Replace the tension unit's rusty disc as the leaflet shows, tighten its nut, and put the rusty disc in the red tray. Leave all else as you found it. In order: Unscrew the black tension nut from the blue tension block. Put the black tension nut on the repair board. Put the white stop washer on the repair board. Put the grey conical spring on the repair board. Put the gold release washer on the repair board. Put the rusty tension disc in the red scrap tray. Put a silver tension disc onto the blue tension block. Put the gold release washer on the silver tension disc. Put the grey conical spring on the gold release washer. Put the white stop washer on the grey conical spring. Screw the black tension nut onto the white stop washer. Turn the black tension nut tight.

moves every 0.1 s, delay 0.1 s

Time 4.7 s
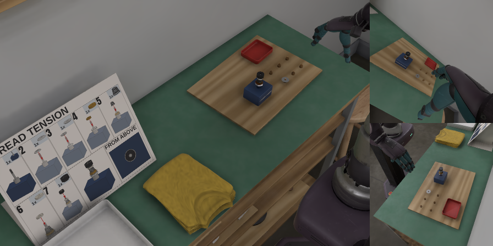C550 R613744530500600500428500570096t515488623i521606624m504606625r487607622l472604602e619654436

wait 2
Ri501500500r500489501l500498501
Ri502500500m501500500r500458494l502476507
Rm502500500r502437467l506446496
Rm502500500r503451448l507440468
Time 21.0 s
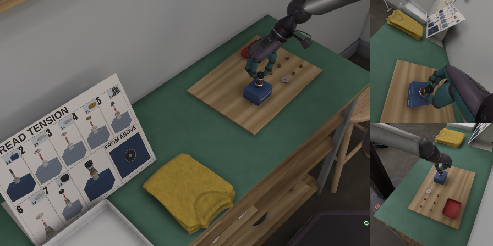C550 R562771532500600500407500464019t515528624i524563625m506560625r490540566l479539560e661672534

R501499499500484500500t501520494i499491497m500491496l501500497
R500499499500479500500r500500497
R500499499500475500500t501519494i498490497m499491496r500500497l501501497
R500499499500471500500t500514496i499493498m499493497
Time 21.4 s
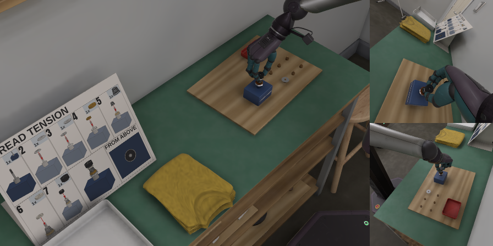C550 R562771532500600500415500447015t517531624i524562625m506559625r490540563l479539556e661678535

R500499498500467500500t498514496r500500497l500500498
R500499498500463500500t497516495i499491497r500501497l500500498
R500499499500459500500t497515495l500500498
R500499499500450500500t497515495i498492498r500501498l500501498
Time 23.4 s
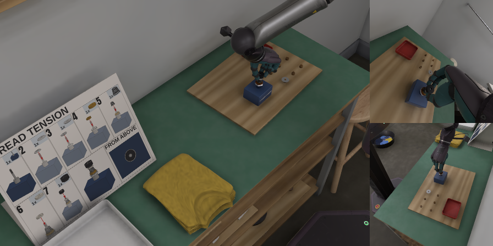C550 R562771532500600500569500573015t512531624i524561625m506561625r490543556l478542550e616672526

R500499500500431501500t504520493i498492497
R500499500500431501500e543474505
R500499500500431501500t505521493
R500499499500431501500e551480505
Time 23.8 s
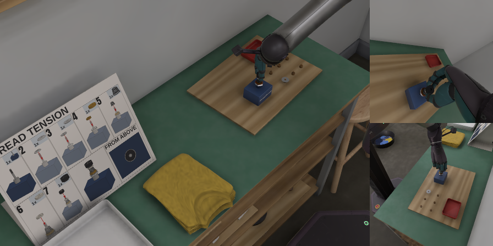C550 R562771532501600500497500600015t512530624i523560624m506560625r490543556l478542550e627663527

R501499499500431501500
R501500498500431501500t505523492m500491496
R501500498500431501500
R501500498500431501500
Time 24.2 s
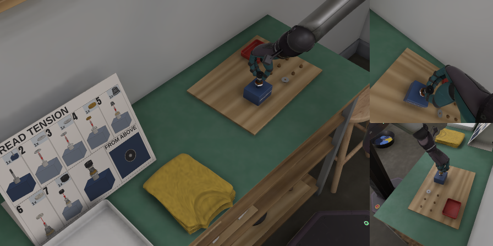C550 R562771532501600500428501569015t514529624i523560624m506558625r490543556l478542550e642656528

R501499499500431501500i499494498m500493497
R500499499499431501500e477486487
R501499499499431501500
R501499499499431500500
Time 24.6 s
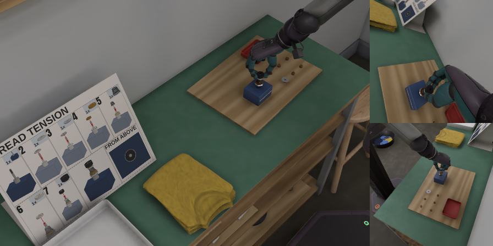C550 R562771532500600501400500497015t516529625i523560624m506557624r490543556l478542550e642649524

R502499499499433500500t500523492i499493498m500495498e468519503
R502499499499441499500
R501499499499452499500
R501499499499469499500t498522493i498491497m500494497
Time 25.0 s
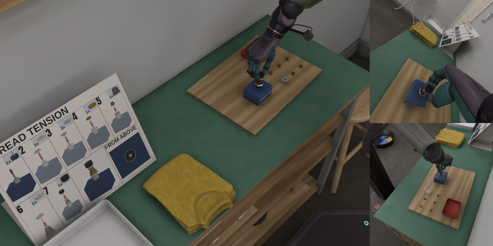C550 R562771532499600501427500431015t518530624i524561625m506558625r490543556l478542550e632653524

hold
hold
R501500499
Rt497521493m500492497
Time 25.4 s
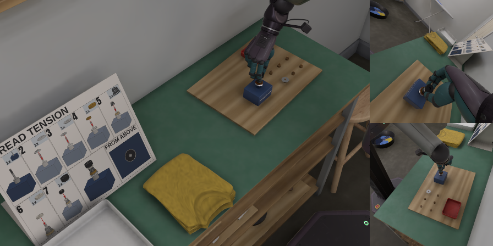C550 R562770532499600500443500418015t517531624i523562625m506559625r490543556l478542550e628656524

hold
Rt498511497i499495498m500496498
Rt501500500i500500501m500499500
R501500499500503499500t501498500i500502500m500502500
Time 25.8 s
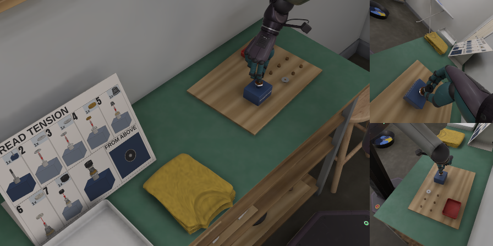C550 R562770532499600500443500418016t516530624i524562625m506559625r490543556l478542550e628656524

R501500499500506499500t500496500i500504500m500504500
R502500499499512500500t499494499i500507499m500510499r500499502l500499501
R502499499499521500500t498495500m500509500r501497503l501498505
R501499499500534500500t498498500i500502500m500505500r500498506l500499504
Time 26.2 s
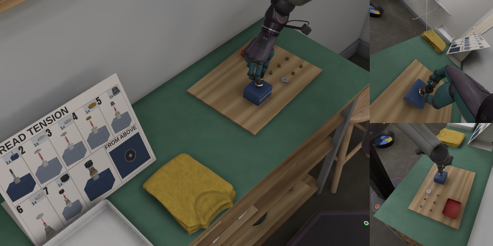C550 R562771532500600500436500423028t517525624i524568625m506566625r490542557l478541551e628655524

R501499499500550500500r500499504l501498504
R501499499500561500500l501499504
R502499500500567501500r500500502l501499504
R503499500500569500500r500500502
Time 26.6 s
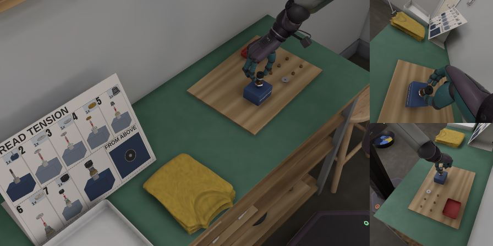C550 R561771532500600500405500469031t515524624i524569625m506569625r490540562l479539557e635650523

R504499500500570500500r500500502
R504499499500570499500r500500502l500500501e526527519
R503499498500570499500r500500502
R502498498500570500500
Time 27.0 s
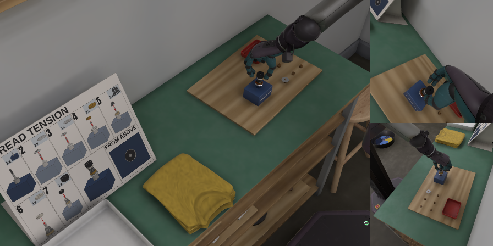C550 R562771532500600499411500547031t515524624i524569625m506569625r490540565l479539559e646652526

R501499498501570500500e464525506
R501499498501570500500
R501499498501570499500e448525498
R501499498501570499500
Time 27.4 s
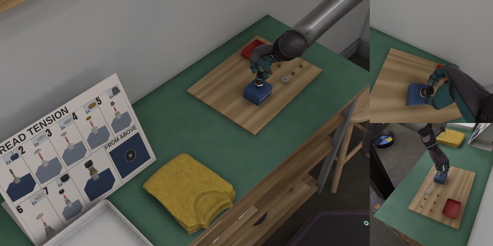C550 R562771532499600499472501596031t515524624i524569625m506569625r490540566l479539560e638660529

R501499498501570499500
R501500497500570499500e457530494
R500500497500570499500
R500500498500570499500
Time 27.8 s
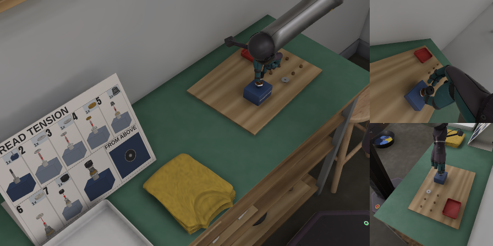C550 R562771532499600500549500587031t515524624i524569625m506569625r490540566l479539560e623668528

R500499498500570499500
R500500498500570500500
R500500499500570500500e488523498
R501500499500570500500
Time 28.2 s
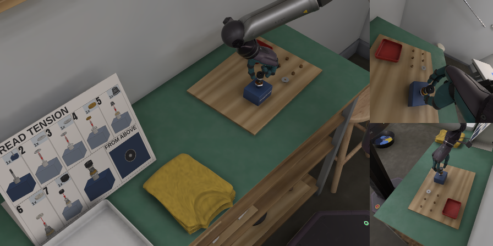C550 R562771532500600501597500524031t515524624i524569625m506569625r490540566l479539560e615678527

R501499500499570500500
R501499500499569500500
R501499501499569500500
R501500500500570500500
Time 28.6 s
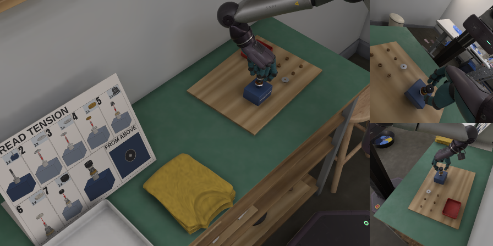C550 R562771532500600500585500447031t515524624i524569625m506569625r490540566l479539560e615685528

R501499500500570500500e546510518
R501499500500570501500
R501499500499570501500
R501499500500570501500
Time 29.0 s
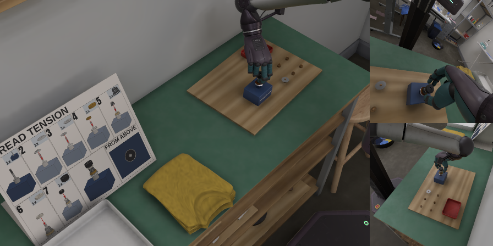C550 R562771532501600501521501402031t515524624i524569625m506569625r490540566l479539560e628688533

R501499500500570501500
R501499500500570501500e566485504
R501499500500570502500
R501499500500565502500e548472495
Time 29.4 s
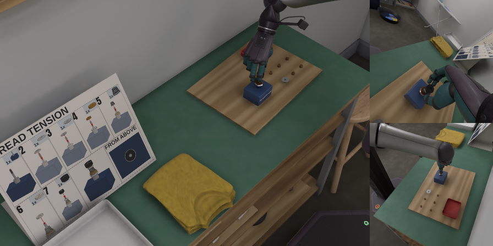C550 R562771532502600500445501417031t515524624i524569625m506569625r490540566l479539560e649684537

R501498499500555502500e531469493
R501498498500540502500
hold
hold
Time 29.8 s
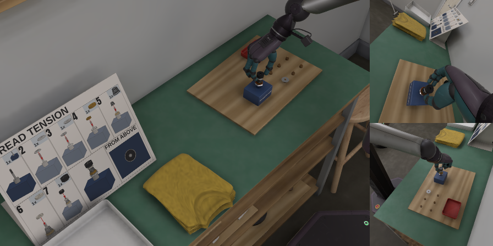C550 R562771532501600499407500462031t515524624i524569625m506569625r490540566l479539560e661675535

R501500499501503501500
hold
hold
hold
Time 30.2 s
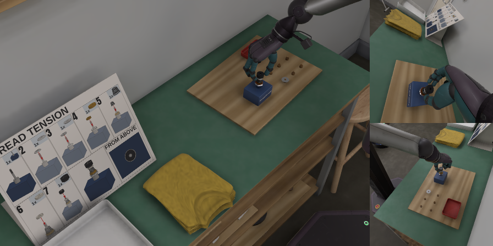C550 R562771532500600500406500467031t515524624i524569625m506569625r490540566l479539560e661672534

R501499499t500505500i500496500m500496500
R501498499500499500500
Rt500505500i500496500m500495500
Rt500505500i500496500m500495500
R500499499500499500500t500505500i500496500m500495500
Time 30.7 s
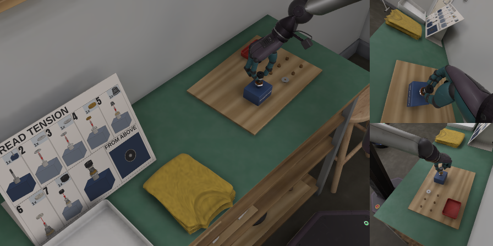C550 R562770532500600500406500466022t515528625i524565625m506565625r490540566l479539560e662672534

R500499499500498500500t500499500i500496500m500495500
R500500499500496500500t500503499i500499500m501500500
R501500499500493500500t501512497i499497499m500497498r500500499l500500499
R501500499500485500500t502520494i499494498m500494497r500500497l501500497
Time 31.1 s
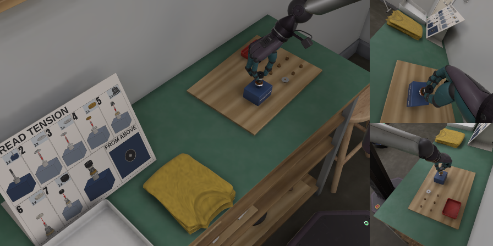C550 R562770532500600500407500464019t515528625i524562626m506561626r490540566l479539560e662673534

R500499499500474500500t502523492i498490497m499491496
R500499499500458500500r500500497l501501497
R500499498500445500500m500490496r500500497l501501497
R500499499500436500500i499489496
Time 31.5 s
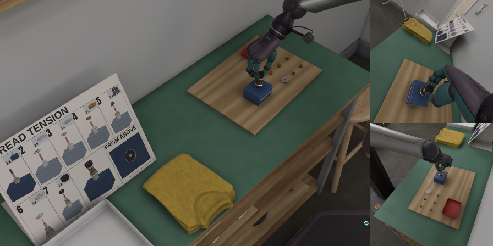C550 R562770532500600500419500441015t515532624i523562625m505561625r490540562l479539557e661681536

R500499498500432500500r500500497l500500498
R500499498500430500500
R500499498500429499500r500501497l500500498
R500499499500429499500
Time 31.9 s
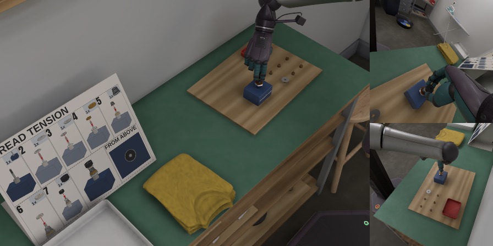C550 R562770532499600501480500402015t515532624i524562625m506561625r490540559l479540554e645690537

R501499499500429499500
R501499499500430499500r500501499l500501499
R501499499500430498500
R500499499501430498500e459479481
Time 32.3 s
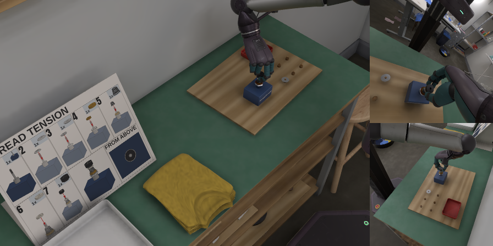C550 R562770532499600500557501418015t515532624i524561625m506561625r490541557l479540552e625691532

R501499499501430499500r499501499l500501499
R501499500500430499500
R501499500500430499500
R501499500500430499500
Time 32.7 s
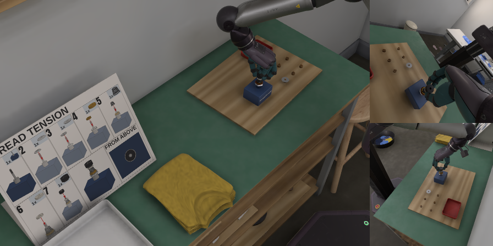C550 R562770531499600500599501484015t515532624i524561625m506561625r490542556l478541551e615683528

R501499500501430500500
R501499500501430500500
R500499500500431500500
R500499500500431500500e527472503
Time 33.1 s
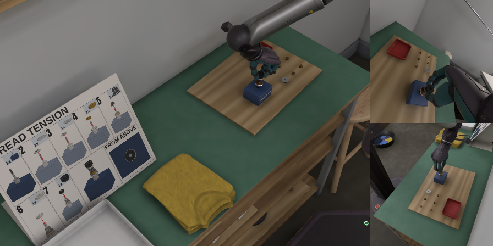C550 R562770531500600500579500561015t514532624i524561625m506561625r490542556l478542551e616673526

R500499500500431500500
R500499500500430500500t505522492i498491497r500501500e542475506
R500499500500430500500
R500499500500430501500
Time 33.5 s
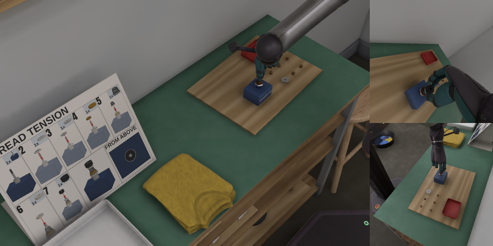C550 R562770532500600500512500599015t513531624i524560625m506561625r490543556l478542551e627664527

R500499499500430501500e552482503
R501500499500430501500
R500500499500430501500
R500500499500431501500
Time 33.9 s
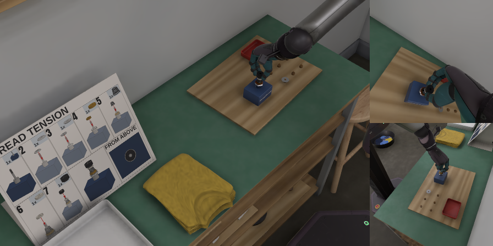C550 R562770532501600500437501577015t515531624i524560625m506560625r490543556l478542551e643657528

R500499499500431502500
R499499499499431502500
R500499499499430501500
R500499499499430500500e464508497
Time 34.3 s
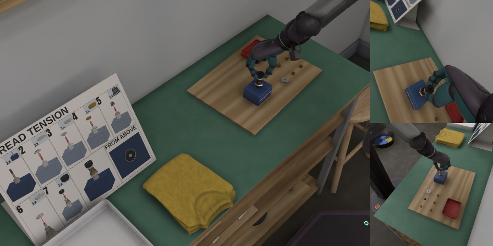C550 R562770532500600501400500509015t515530624i524560625m506560625r490543556l478542551e643648524

R500499499499432499500
R501499499499441499500
R501499499499452499500
R501500499499470499500
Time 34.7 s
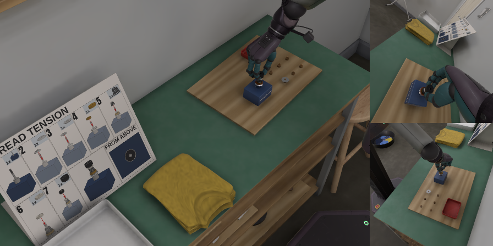C550 R562770532500600501423500437015t516531624i524561625m506560625r490543556l478542551e632652523

hold
R501500499499495500500
hold
R500500499
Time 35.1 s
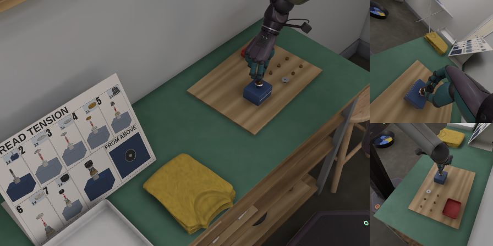C550 R562770532500600500442500418015t515531624i524561625m506560625r490543556l478542551e628655524

hold
Rt501512497i499496499m500495498
Rt499500500i500499500m500499500
R500500499500503500500t500498500i500502500m500502500
